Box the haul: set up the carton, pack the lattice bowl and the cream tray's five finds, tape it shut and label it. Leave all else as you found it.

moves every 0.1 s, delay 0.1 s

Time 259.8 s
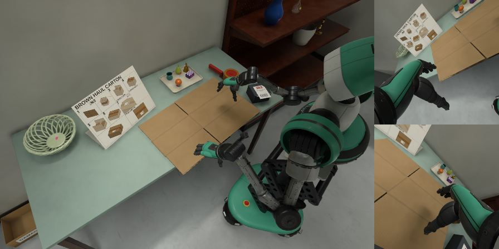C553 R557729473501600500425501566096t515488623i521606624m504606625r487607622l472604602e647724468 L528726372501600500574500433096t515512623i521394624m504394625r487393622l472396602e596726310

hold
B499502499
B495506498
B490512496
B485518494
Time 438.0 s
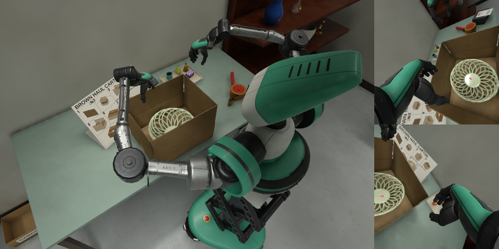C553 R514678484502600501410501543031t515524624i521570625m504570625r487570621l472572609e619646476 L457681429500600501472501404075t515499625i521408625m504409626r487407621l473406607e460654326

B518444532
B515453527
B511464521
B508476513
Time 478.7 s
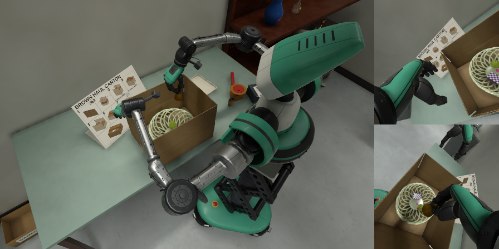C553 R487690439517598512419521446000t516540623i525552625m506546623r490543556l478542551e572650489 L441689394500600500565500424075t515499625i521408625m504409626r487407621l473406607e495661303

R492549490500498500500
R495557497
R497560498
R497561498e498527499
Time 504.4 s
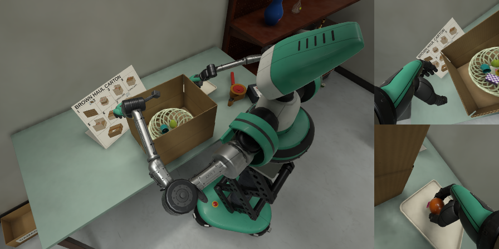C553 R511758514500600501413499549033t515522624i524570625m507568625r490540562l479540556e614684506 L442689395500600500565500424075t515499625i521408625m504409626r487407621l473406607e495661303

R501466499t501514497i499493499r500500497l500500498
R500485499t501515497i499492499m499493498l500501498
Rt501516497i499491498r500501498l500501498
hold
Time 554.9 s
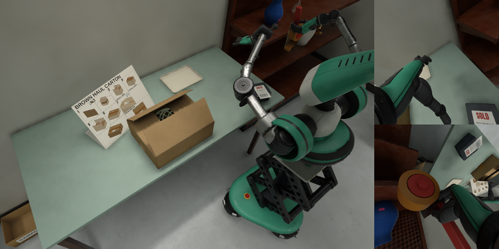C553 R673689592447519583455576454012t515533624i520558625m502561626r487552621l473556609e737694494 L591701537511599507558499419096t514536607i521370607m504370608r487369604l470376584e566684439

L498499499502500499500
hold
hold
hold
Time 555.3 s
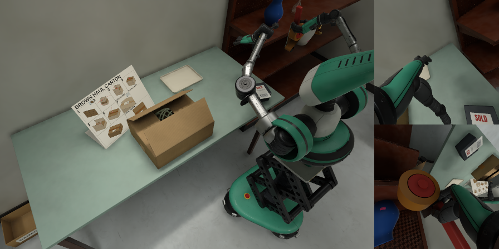C553 R672688591447519583455577454012t515534624i520558625m502561627r487553621l473556609e737694494 L591701538511599508558500419096t514536607i521370607m504370608r487369604l470376584e568683439

hold
hold
R500497498m503476486r501500500 L500497497
hold
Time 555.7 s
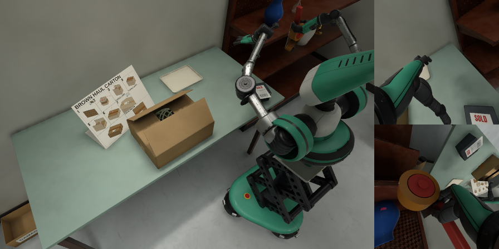C553 R673689592447519583455577454012t515534624i520558625m502562627r487553621l473556609e737694494 L591701538512599508558500419096t514536607i521370607m504370608r487370604l470376584e568683439

hold
Rt494531485i500486494m502478488r500497499
hold
hold
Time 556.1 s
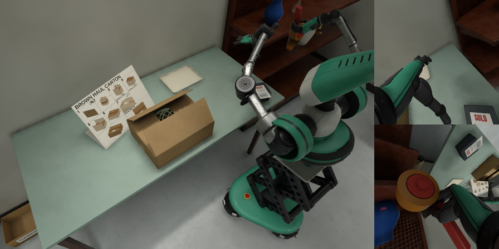C553 R673688592447519583455577454012t515534624i522558625m504562627r487554622l473556609e737694494 L591701537511599508558500419096t514536607i521370607m504370608r487369604l470376584e568683439

Rm501476487r500498499 B500501500
R500498499 B500505500
B499511500
B498518500
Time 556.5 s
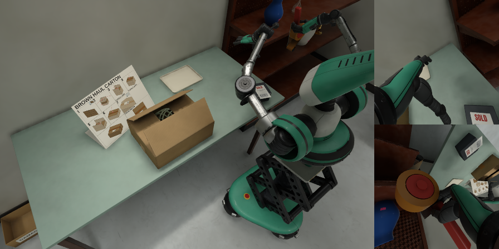C553 R673689591447519583455576454012t515534624i522558625m504562627r487554622l473556609e737694494 L591701537511599508558500419096t514536607i521370607m504370608r487369604l470376584e567683439

B498525500
B498531501
B497537501
B496542501
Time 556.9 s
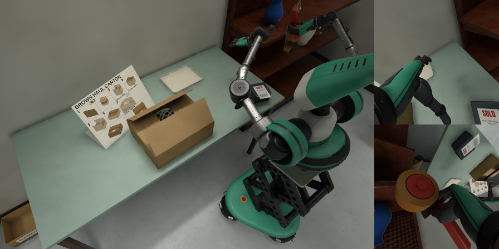C553 R664688584447519583455576454011t515534624i522558625m504562627r487554622l473556609e729694488 L582701530511599508558500419096t514536607i521370607m504370608r487370604l470376584e560683433

B496548500
B496552501
Rt495530486i498487495m501475486r501497499 B495557501
B494562501
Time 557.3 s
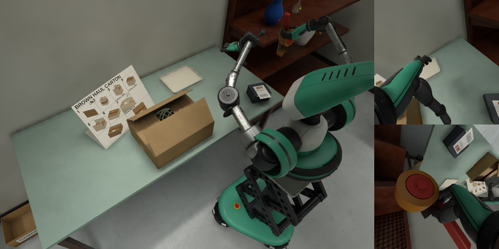C553 R649688572447519583455576454011t515534624i522558625m504562627r487554622l473556609e715694477 L567701517511599508558500419096t514536607i521370607m504370608r487369604l470376584e546683421

B494566500
Rm500478488 B495569501
B494571501
Rm499479489 B494574501
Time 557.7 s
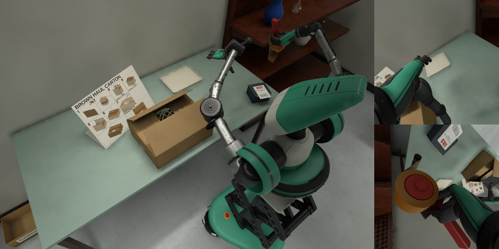C553 R628688555447518583455576454012t515533624i523558625m508563627r487555622l473556609e695694460 L547701500511599508559500419096t514536607i521370607m504370608r487369604l470376584e527683404

Rt497531486i498489495m496480490r501495498 B493575501
Rt498531486m496479489r501494497 B494577501
Rm499475486 B493577501
Rt497529487i498488495m503474485 B494578501
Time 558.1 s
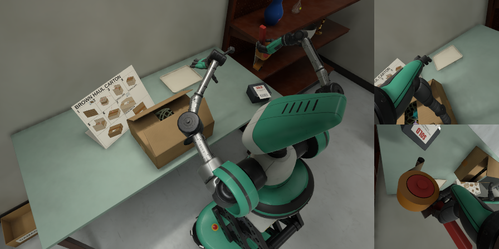C553 R605688535447519583455577454011t515534624i522558625m501562626r488553621l473556609e672694441 L523701480511599508559500419096t514536607i521370607m504370608r487369604l470376584e504683384

Rr500499500 B493577501
B494576501
Rm502477487r500498499 B494574501
B494572501
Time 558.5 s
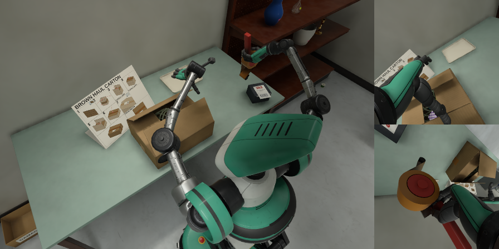C553 R578688513446519582455577454011t515534624i521558624m502562626r487553621l473556609e643694416 L497701457511599508559500419096t514536607i521370607m504370608r487369604l470376584e474683359

Rm503475486r500497499 L500500500 B494569501
B494566501
B495562501
Rr501500500 B495558501
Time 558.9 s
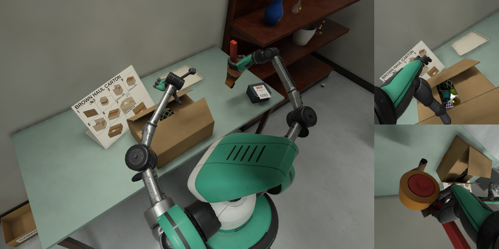C553 R559688497446519582456577454011t515534624i521558624m502562626r487552621l473556609e627694403 L478701442512599508559500419096t514536607i521370607m504370608r487370604l470376584e459683346

B496553501
B496549501
Rr500497499 B496543501
B497538500
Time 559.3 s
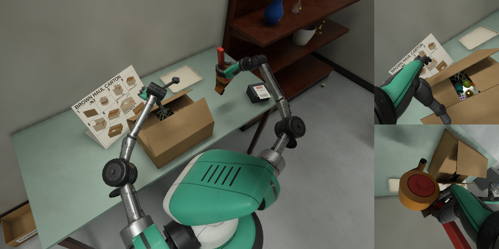C553 R543688484446519582456577454011t515534624i521558624m502562626r488553621l473556609e610694389 L462701428512599508560500420096t514536607i521370607m504370608r487369604l470376584e442683331

B497532500
Rr500499500 B498526500
B498519501
Rr500501500 B499512500
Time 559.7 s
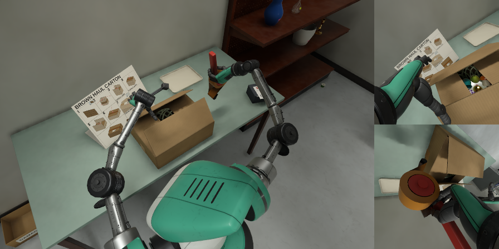C553 R533688475446519582456577454011t515534624i521558624m502562626r487553622l473556609e600694380 L453701420512599508560500420096t514536607i521370607m504370608r487369604l470376584e432683322

B499506500
hold
Rr501497499
hold
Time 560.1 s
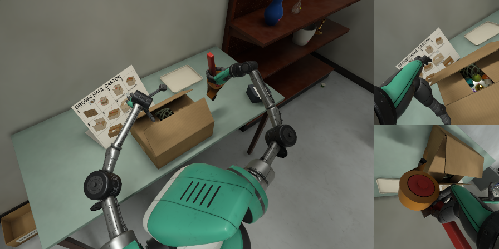C553 R532688474446519582456577453011t515534624i521558624m502562626r487554622l473556609e598694378 L451701418511599508560500420096t514536607i521370607m504370608r487369604l470376584e430683320

hold
hold
hold
hold
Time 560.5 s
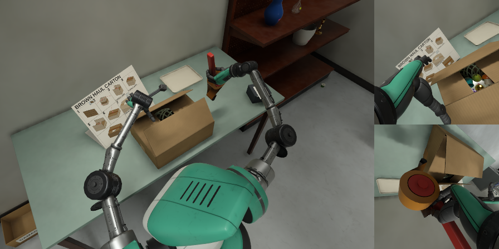C553 R532688474446519582456577453011t516534624i521558624m502562626r488553621l473556609e598694378 L451701418511599508560500420096t514536607i521370607m504370608r487369604l470376584e430683320

R497505502 L501511499e494501496
R494511505 L500524498e490505496
R492515507 L500532498e490511497
R492513507501499500500 L499530499
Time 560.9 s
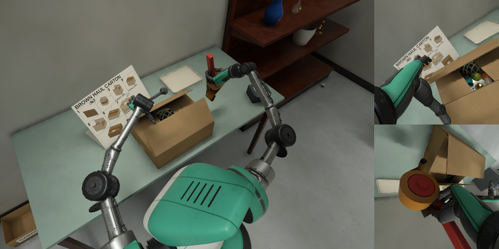C553 R531691475446519582456577453011t515534624i521558624m502562626r488553621l473556609e597694378 L452707418511599508560500420096t514536607i521370607m504370608r487369604l470376584e428683319

R495508504 L501519499
hold
hold
hold
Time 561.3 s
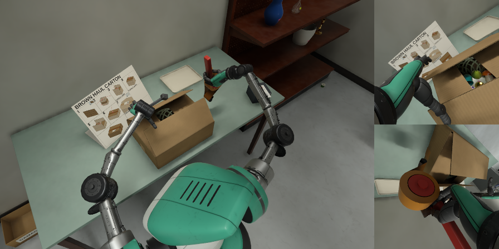C553 R529695477445518582456577453011t516534624i521558624m502562626r488553621l473556609e596695379 L452714418511599508560500420096t514536607i521370607m504370608r487369604l470376584e426688318

hold
hold
hold
R499498499 L499499499
hold
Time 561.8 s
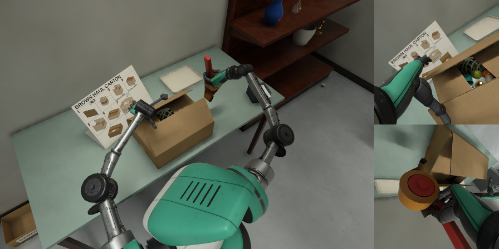C553 R529695477445518582456577453011t515534624i521558624m502562626r488553621l473556609e596695379 L452714418511599508560500420096t514536607i521370607m504370608r487369604l470376584e426687318

hold
L499500499
hold
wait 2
Rt496530486i499489496m503476487e497506502
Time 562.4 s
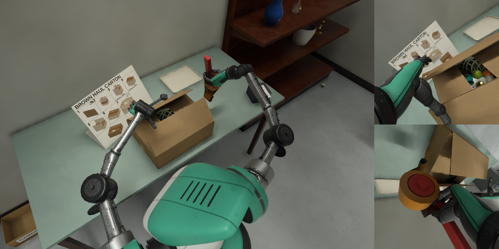C553 R529695477445518582456577453011t516534624i521558624m502562626r488553621l473556609e596695379 L451714418511599508560500420096t514536607i521370607m504370608r487369604l470376584e425688318

Re495509504
R499500499e494512504
Re493513504
Re491515505
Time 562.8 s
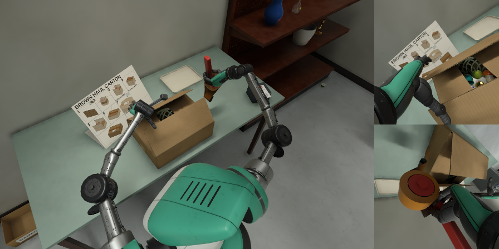C553 R529695477445518582456577453011t516534624i521558625m502562626r488553622l473556609e594700381 L451714418511599508560500420096t514536607i521370607m504370608r487369604l470376584e425688318

Re490515505
Re488516506
R500498499e485518506 L500499499
Re483518507
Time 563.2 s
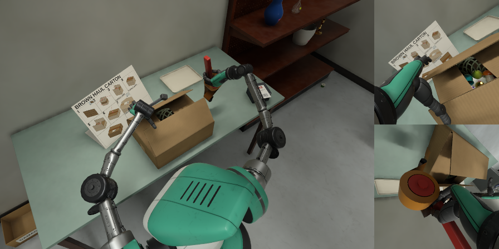C553 R528695477445518581456577453011t516534624i521558625m502562626r488553622l473556609e591704382 L451714418511599508560500420096t514536607i521370607m504370608r487369604l470376584e425688318

R500499499e482518506 L500502499
R498506498500501500500e490516502 L500517499
R495513497500501501500 L500533499
R493519497500501501500 L500543500
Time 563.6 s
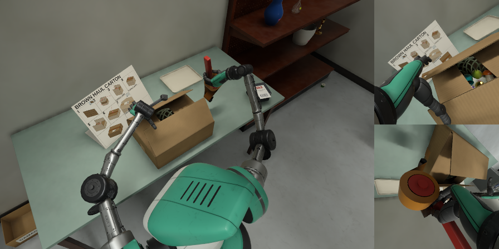C553 R528695477445518582456577453011t515534624i521558625m502562626r488553622l473556609e585712384 L451716418511599508560500420096t514536607i521370607m504370608r487369604l470376584e425689318

R493519496500500502500 L500544500
R493519496 L500544500t501500499e497519497
R494519496499500502500 L501545499e497517497
R493519497 L501546499m500501501e499519498
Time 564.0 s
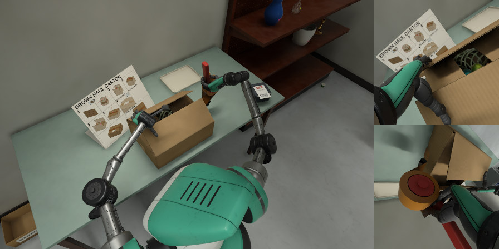C553 R526704476445517582454575453011t516534624i521558625m502562626r488553622l473556609e587717381 L451733418511599508560500420096t515536606i521370607m504369607r487369604l470376584e423697317

R492519496499500503500 L500546499500499500500t500499501r500500501
R490514494495501510500 L500534500m499502503
R488509491491502518500e493524493 Lt500499502m499503504
R485506490488502522500e488528492 Lm498505505
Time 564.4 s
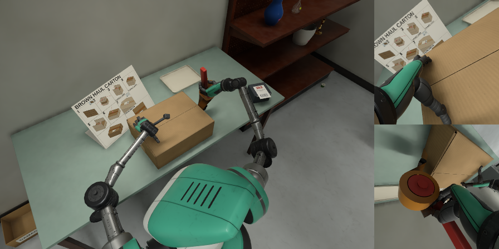C553 R522711473445515582446568450011t516534624i521558625m503562626r488553622l473556609e587724378 L452745418511599510560502420096t515537605i521370607m505366605r488368604l470376584e423703317

R485507491488501522500 Lt500498502m498506505r500501501
R486505492488501521500t500531486i499492496m502476487r500494497 Lt500498502m498507505
R490504494488502520500t504532486i499495498r501491496 Lt500498503m498507506r500501501
R493502496489502518500i499498499l502497499 Lm497508506
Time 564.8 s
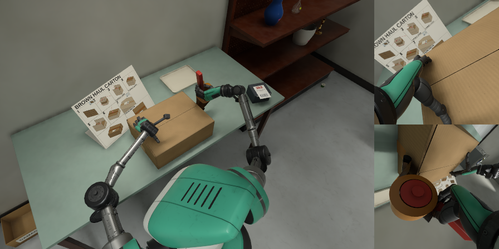C553 R517713469443512581430544444011t508532623i521553623m504562626r487558623l473556609e583732375 L452745418510599510560502420096t515537605i521370607m505366605r488369604l470376584e423703317

R495502498490501517500t509534486i500501501m501477488 Lm497509507
R495502498490501516500t512536485i500504501r502489495l501496498 Lt499497503r500502500
R494500498490501515500t514537485i500506502 Lm497510507
R492493497494501509500t516539484l500495498 Lm498511507
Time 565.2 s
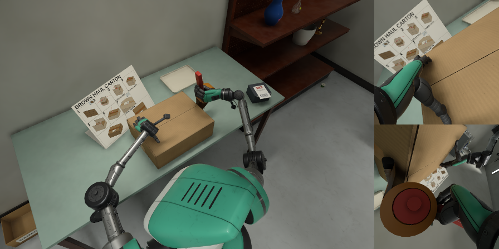C553 R516714467442509581420516442012t503527624i520549622m504558625r487559623l473559610e579739372 L452745418510599510560502420096t515537605i521370607m504366606r487370604l470376584e423703317

R490485496499500502500t519540484i500507503r501490495l499495499
R487482494503500496500 Lt500497504m498512508r500500501
R486485492504499493500t522541483m501482489l498494499 Lm498513508
R484489490506499491500t523542483i500505502r501491496l497494499 Lm498514508r500499500
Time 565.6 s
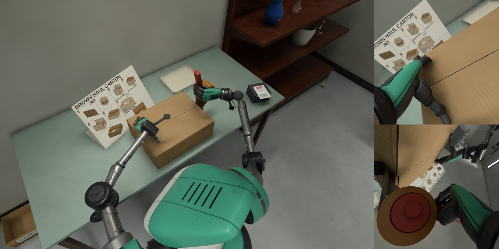C553 R513709466443508582420517443012t503526624i520550622m504557625r487559622l473560610e580738373 L452745418510599510560502420096t515537605i521370607m504366606r487370605l470376584e423703317

R482492489508499489500t523542483m500483490 Lt500496504m498514508
R480495489509499488500t523542482m498484491l497494499 Lm498515508
R480496488509499487500
R480497488509500486500t522542481m497485491l496495499 Lm498516509
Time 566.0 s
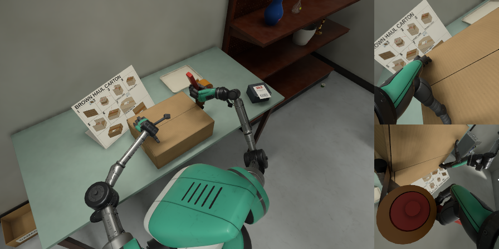C553 R508706462444508582424535445013t507526624i521550622m508557625r487559622l473559610e582736374 L452745418510599510560502420096t515537605i521370607m504367606r487369605l470376584e423703317

R480498488508500486500m499483490r501492496l496496499 Lm498517509
R480499488507499487500
R480501488505499489500i500503501m496484491l497497499 Lm498518509
R476501485503500493500
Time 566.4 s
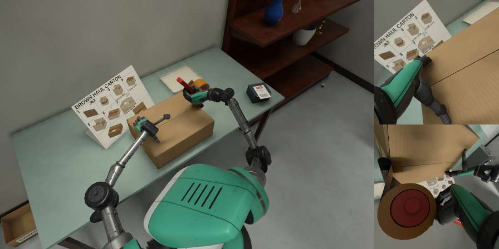C553 R502705457445507583433557451013t512527625i521552623m509558625r486559621l472558610e584731375 L452745418510599510559502420096t515537605i521370607m504367607r487369604l470376584e423703317

R471503482501500496500 Lm498519509
R468504479500500498500m503482490r501494497
R469507480500500498500i499500500 L499516499m497520509
R470506481 L497508497
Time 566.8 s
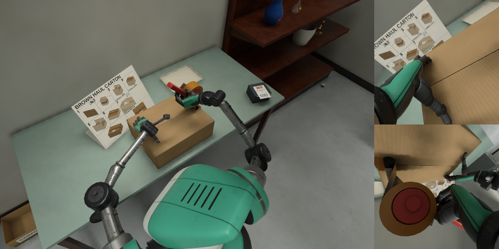C553 R492704449446507584439565455013t514528625i521553623m501558625r486558621l470557609e582730377 L452745418510599510559502420096t516537605i521370607m505367607r487369604l470376584e423703317

R472507483499499499500 L496500493t498495504m497521509
R476505486t514540482r501495498l501498500 L500493480500501500500
R481505488 L508489467503502501500t497497502
R484504489498500500500 L520492455505504502500t499501499m498508503e472500477
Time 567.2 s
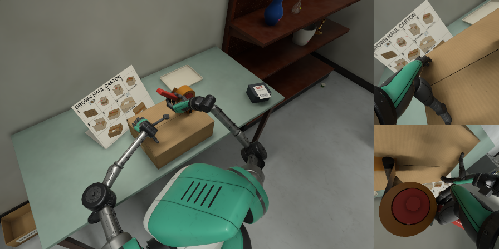C553 R482705442446507584441567456013t515528625i520553623m503558625r486558621l470557610e578730379 L451743415510599510559503419096t515533609i521370607m504379613r487369604l470376584e420703314

R486504489 L528496450507506503500t500503498m500492497e476501478
R487504490 L531502449508507505500t501503497m502485494e479504479
R486505491499500500500 L529505452510508506500m502485494e483507481
R483506489 L523510459513510508500m501491496e484508481
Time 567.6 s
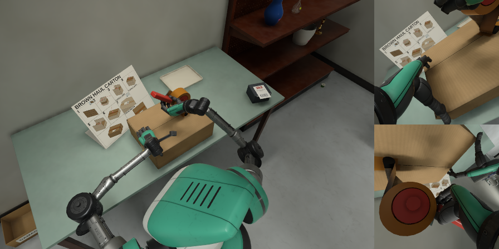C553 R476705438446508584441568456013t515528625i520553623m503558625r486559621l471557610e575730380 L460742397506598520553514416096t514535607i521370607m503378613r487369604l470376584e410704305

R481505487499500500500 L515514468517513510500
R478505484499500500500t513540482l501497499 L507520478522517512500
R475505483499500500500 L501524486525520514500
R474506482499500499500 L497527490528521516500e484519465
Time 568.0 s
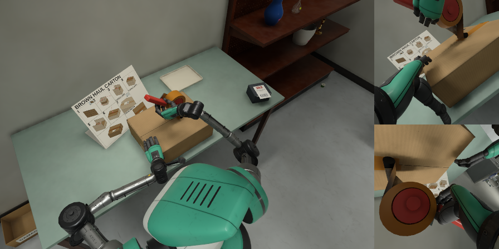C553 R469705433446507584442569457013t515528625i520553623m503558625r486559621l471557610e570731382 L467746384498591542535540415096t515536606i521370607m504369609r487369604l470376584e404708297

R475506483499500499500 L496526492527521515500
R484505489 L498518494518515510500
Rl502496499 L499509497
R500504500
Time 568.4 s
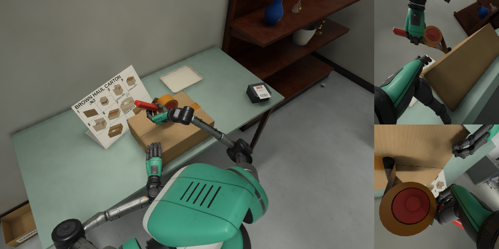C553 R460706426446507584444571458013t515528625i520553623m503558625r486559621l471557610e562732383 L466755381497572570503570428096t515536606i521370607m504369609r487369604l470376584e399715285

hold
hold
hold
hold
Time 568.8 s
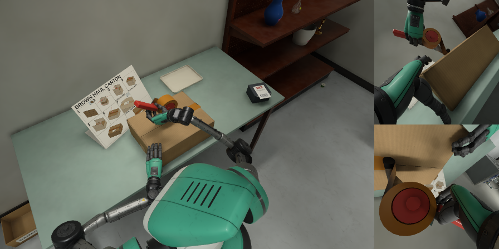C553 R460706426446507584443571458013t515528625i520553623m503558625r486559621l471557610e562732383 L466755381498571571502571429096t515536606i521370607m504369609r487369604l470376584e399715284

L500501501
hold
L500501501
hold
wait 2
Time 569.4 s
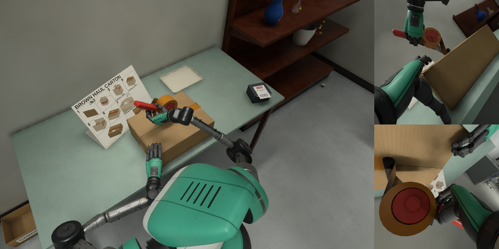C553 R460706426446507584444571458013t515528625i520553623m503558625r486559621l471557610e562732383 L466755382498571571502571429096t515536606i521370607m504369609r487369604l470376584e399716284

R489505493 L510501510
R477506485499501500500e478507499 L520503519e514506525
R469506480 L526504524e520507531
R469506480 L524504524e520507528
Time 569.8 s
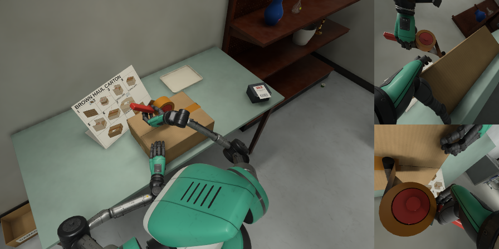C553 R454706422446507584444572458013t514528625i520553623m503558625r486559621l471557610e558732383 L471756386498571571502571429096t515536606i521370607m504369609r487369604l470376584e401717289

R470505480499500500500 L523503521e520507524
R471506479499500500500t512540482i500501500m502483491l503496498 L522504518500501500500e519507521
R471506479499500500500 L519505515e516506516
R470507479499500499500 L515506512e514506513
